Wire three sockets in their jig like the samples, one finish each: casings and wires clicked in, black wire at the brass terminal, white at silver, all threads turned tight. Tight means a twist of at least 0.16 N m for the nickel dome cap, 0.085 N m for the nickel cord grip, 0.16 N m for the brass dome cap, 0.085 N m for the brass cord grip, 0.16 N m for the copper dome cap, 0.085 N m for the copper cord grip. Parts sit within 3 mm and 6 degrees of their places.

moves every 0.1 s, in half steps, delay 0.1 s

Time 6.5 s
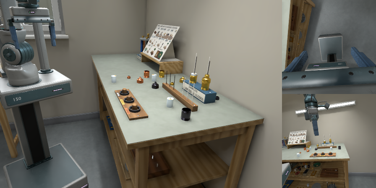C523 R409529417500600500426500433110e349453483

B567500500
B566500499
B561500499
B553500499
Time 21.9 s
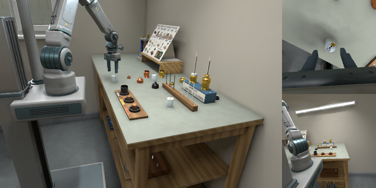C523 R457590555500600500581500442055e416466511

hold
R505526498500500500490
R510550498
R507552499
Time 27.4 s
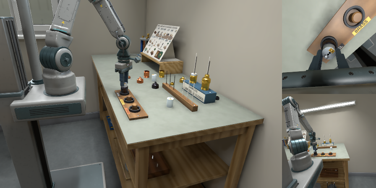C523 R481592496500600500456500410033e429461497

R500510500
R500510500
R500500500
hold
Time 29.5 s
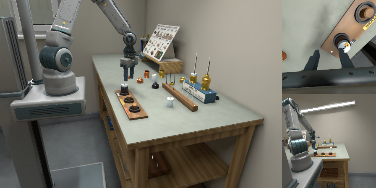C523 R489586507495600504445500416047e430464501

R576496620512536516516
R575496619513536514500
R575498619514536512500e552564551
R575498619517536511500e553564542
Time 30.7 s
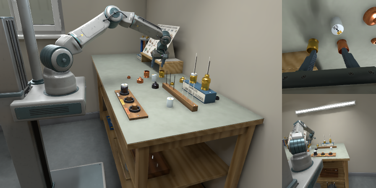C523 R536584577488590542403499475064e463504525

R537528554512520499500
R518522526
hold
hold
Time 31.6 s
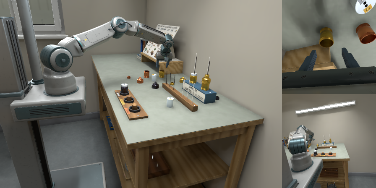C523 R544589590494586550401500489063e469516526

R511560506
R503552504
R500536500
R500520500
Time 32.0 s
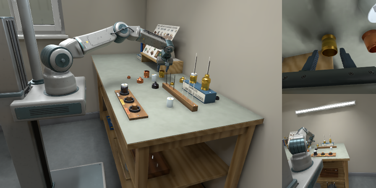C523 R546599591494587550401500489053e472523526

R501508498
R500502500
hold
R500500500500500500477
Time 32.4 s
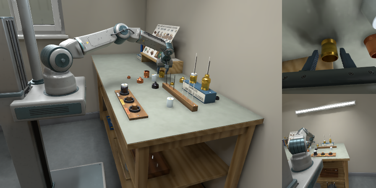C523 R546602591494586550401500489053e473524526

hold
hold
hold
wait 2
R500470500
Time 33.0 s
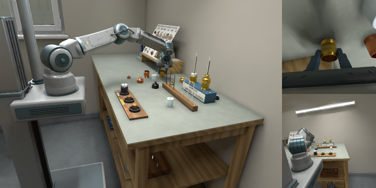C523 R546602591494586550401500489041e473524526

R499440497e489470499
R496410486500498500500e484452496
R488408467500492500500
R475432428500484500500
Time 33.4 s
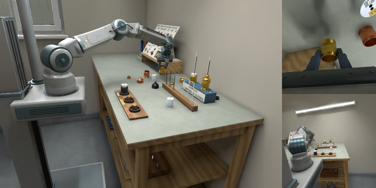C523 R546592590494586550401500488041e471519526

R462466389499476502500
R454488366499472502500
R454496362499470502500
R454498362500470500500e486438458
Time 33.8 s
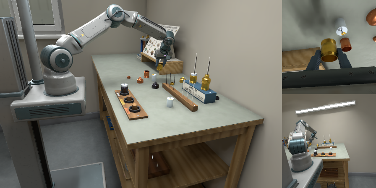C523 R539582571487586549403500475041e466501520

R454498362500470500500
R454496362498470499500
R454496362497470501500
R456498361497470501500
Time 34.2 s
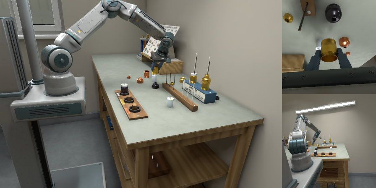C523 R528581544478586546410501456041e463489510

R456498361499470502500e500470457
R456498361499470502500
R454498362500470500500
R455498360498470499500
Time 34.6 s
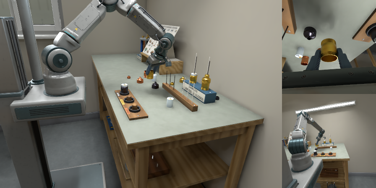C523 R517580513468586539423500437041e462482501

R455496360498470499500
R456496361497470501500
R456500361499470502500e507490461
R459508365499470502500
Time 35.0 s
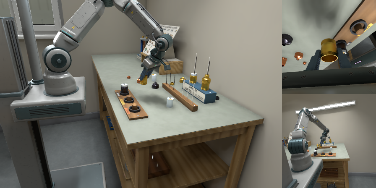C523 R507579486461587532437501422041e462476491

R463520378500474500500
R475540419498482499500
R489556458497490501500
R498544487497496501500
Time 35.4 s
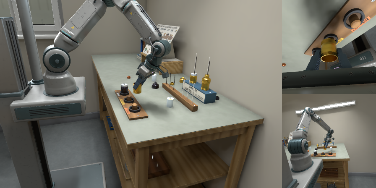C523 R499585465457586526450501413041e465477484

hold
R498500499
hold
hold
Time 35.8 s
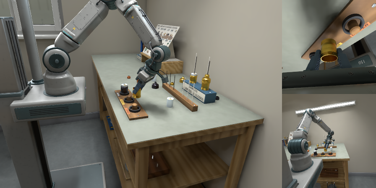C523 R499589464456587525451500413041e468479484

R484500509
R465502520
R452502526
R453502525
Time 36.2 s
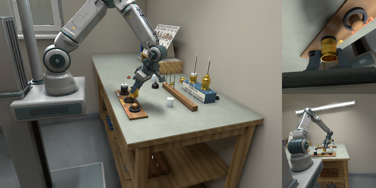C523 R496589466456587525451500413041e466478485

R466506518
R480514512
R493526505
R497534501
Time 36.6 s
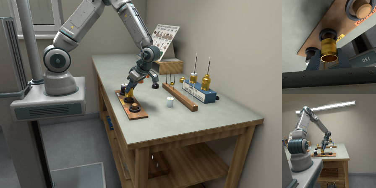C523 R489590471457587525451500413041e462475486

R500532500
R500524500e516516508
R500512500e510510507
hold
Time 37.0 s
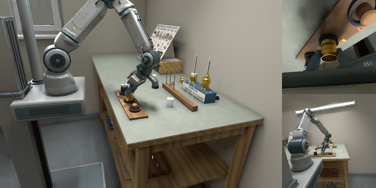C523 R489596471456586525451500413041e466478487

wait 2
R497508501
hold
R499512502
R499510502
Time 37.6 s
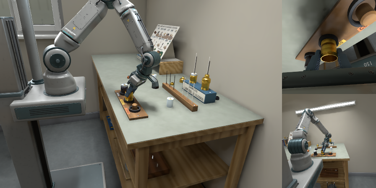C523 R489596470456586525451500413041e466479487

hold
hold
hold
R500508500
R499514502
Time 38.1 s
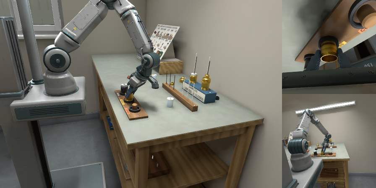C523 R489598471456587524451500413041e467479488

R499520502
R499526502
R499528502
hold
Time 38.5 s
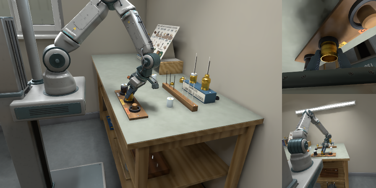C523 R489598471456586525451500413041e468480488

hold
R499512502
R499500502
R499498502
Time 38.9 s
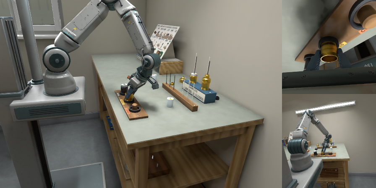C523 R489598471455586525451500413041e468480487

R499496502499500497515
hold
hold
hold
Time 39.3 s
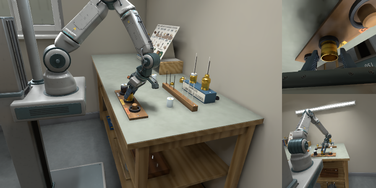C523 R488598471456586525451500413056e467479487

hold
hold
R501484498
R501466498
R500456500
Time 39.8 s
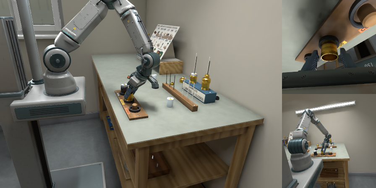C523 R489597471456586525451500413056e466478487

R500456504
R508464520499506497500
R514472537496510495500
R518484551495514493500
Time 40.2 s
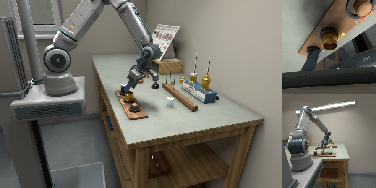C523 R489588472457587525449501414056e460473486

R522494561495516493500e477494526
R531498582494524490500e474498536
R538500607489532487500e468498547
R544498626488536484500e463500553
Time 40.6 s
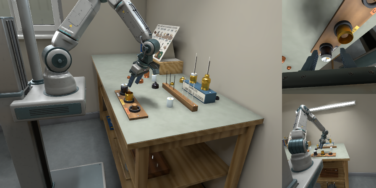C523 R493586482464589526441500419056e455472492

R546500631486538484500
R549500633485538485500
R549500633484538487500
R551500634483538489500
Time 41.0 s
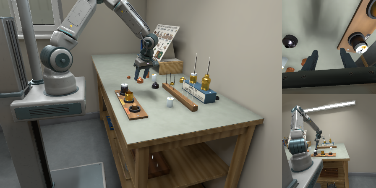C523 R505586510481595523421500439056e448473503

R550500636483538489500
R550500636482538491500e481562592
R553502635481538490500
R553502635480538491500
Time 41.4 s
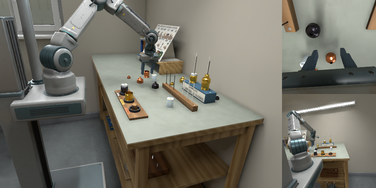C523 R516586537493599514408499462056e445482520

R552504628481536492500
R541518597487528495500
R526534562490520497500
R513528527
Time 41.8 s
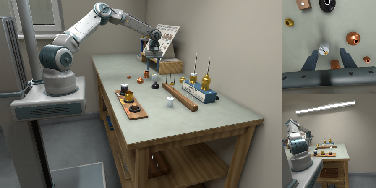C523 R526587562500600502401500484056e447501535

hold
hold
R502500496
hold
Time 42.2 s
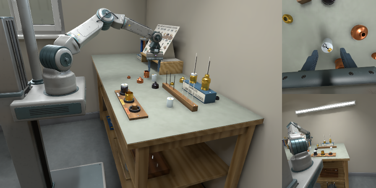C523 R528590566500600500401500489056e449506537

R504514500500500500490
R507538499
R509552500
R506542501
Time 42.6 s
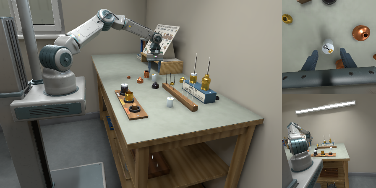C523 R529594566500600500401500489056e450508537

R502522501
hold
hold
hold
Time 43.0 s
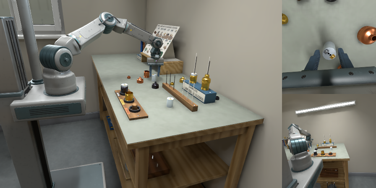C523 R530600566500600500401500489046e451511538

R498500499500500500477
hold
R500500500
hold
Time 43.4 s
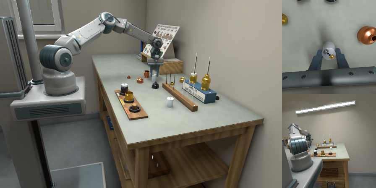C523 R529600566500600500401500489033e451510538

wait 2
R500472500
R498444495500496500500
R488430471500478500500e479448484
R477442440500454500500e471430473
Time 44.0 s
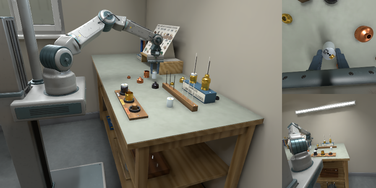C523 R529594566500600500401500488033e450508537

R466450411500432500500e465410459
R458454391500416500500e466400441
R455458381500408500500e469398427
R453462380500406500500e474404418
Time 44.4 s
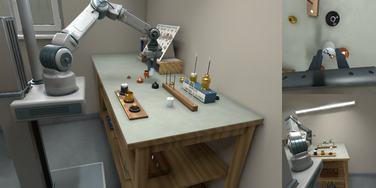C523 R521583547500600501419501441033e444491529

R454466378500406500500
R452470377498404499500
R453476375498402499500
R453482375497402501500
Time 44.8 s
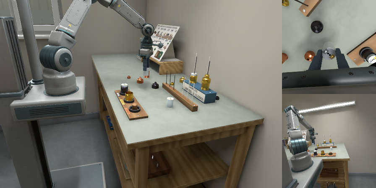C523 R511576523501600501473501404033e438472511

R453492375497402501500
R453498375498402499500
R453506375500402500500
R453512375500404500500
